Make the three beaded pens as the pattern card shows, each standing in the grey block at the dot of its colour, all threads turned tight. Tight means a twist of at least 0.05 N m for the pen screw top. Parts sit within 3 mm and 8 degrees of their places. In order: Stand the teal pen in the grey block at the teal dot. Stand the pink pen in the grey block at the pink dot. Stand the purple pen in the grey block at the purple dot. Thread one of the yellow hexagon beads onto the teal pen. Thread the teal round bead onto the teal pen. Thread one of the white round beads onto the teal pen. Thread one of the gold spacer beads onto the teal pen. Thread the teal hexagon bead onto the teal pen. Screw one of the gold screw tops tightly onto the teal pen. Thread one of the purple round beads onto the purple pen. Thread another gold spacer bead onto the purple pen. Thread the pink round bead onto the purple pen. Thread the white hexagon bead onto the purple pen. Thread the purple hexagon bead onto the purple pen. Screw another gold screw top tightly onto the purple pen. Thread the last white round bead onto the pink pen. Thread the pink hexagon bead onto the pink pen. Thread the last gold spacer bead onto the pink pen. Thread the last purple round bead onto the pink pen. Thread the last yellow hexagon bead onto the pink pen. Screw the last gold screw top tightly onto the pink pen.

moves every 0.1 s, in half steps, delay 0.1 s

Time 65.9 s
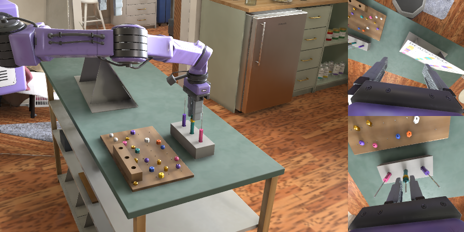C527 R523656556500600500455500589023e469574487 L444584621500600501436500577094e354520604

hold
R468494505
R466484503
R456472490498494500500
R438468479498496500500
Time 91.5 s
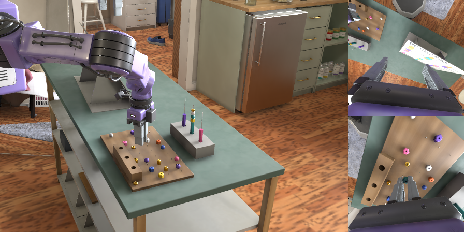C527 R480668536500600500538499592014e464571459 L444584620500600501436500577094e354520604

R565436527498454500500
R567436529498454500500
R567436529500452500500
R567436529500452500500
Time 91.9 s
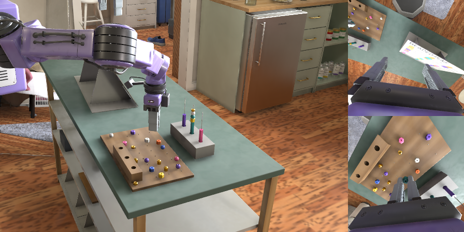C527 R491658541500600500514500599014e465568462 L444584621500600501436500577094e354520604

R565436527500452498500e520496580
R566434527500454498500
R566436527498454498500
R569438529498454500500
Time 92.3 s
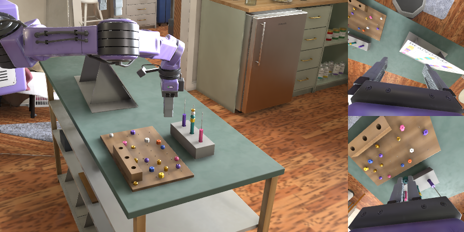C527 R502648546500600500488500599014e466566466 L444584621500600501436500577094e354520604

R569442530498454500500
R568456535500456500500
R562472540500460500500
R549488533498470500500
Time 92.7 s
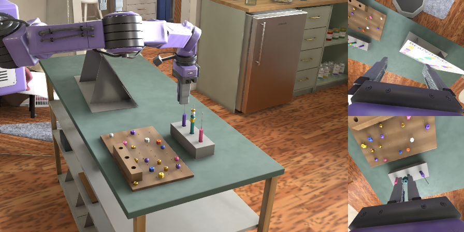C527 R514639552499600499463500593014e467564475 L444584621500600501436500577094e354520604

R532498526498480500500
R512504512500488500500
hold
hold
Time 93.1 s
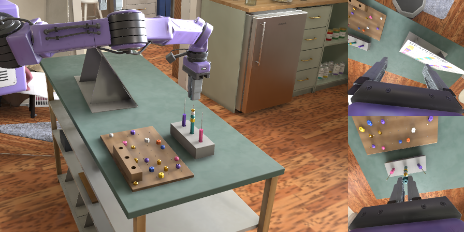C527 R522638556499600499455500589014e468565484 L444584621500600501436500577094e354520604

R478504499498494500500
Re503528560
hold
R472508502
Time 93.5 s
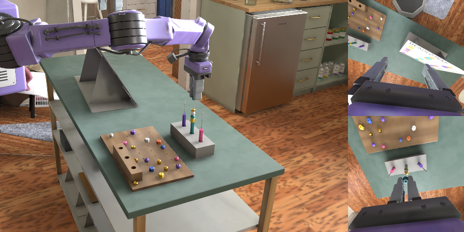C527 R523637556500600500455500589014e468565484 L444584621500600501436500577094e354520604

hold
hold
hold
hold
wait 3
